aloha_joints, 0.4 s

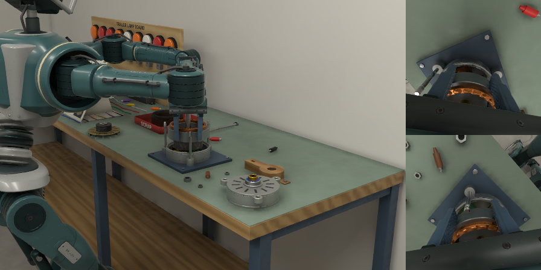R joints 90 62 -90 120 90 -92 3, 384 -254 947, -2 -4 -100, -83 56 0, 57. L joints 93 -15 -94 57 93 -89 -53, 460 -145 950, 2 3 -100, 81 -58 0, 57. Torso joints 381. Base. Camera -467 -1500 1412, 56 77 -29, 81 -59 0
[1.616, -0.264, -1.633, 1.000, 1.615, -1.552, -0.931, 0.52, 1.575, 1.076, -1.577, 2.101, 1.573, -1.610, 0.053, 0.52, 0.381, 0.000, 0.000, 0.000]

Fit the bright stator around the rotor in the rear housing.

[1.590, -0.279, -1.629, 1.012, 1.615, -1.519, -0.914, 0.51, 1.552, 1.062, -1.577, 2.094, 1.546, -1.560, 0.068, 0.51, 0.382, 0.000, 0.000, 0.000]
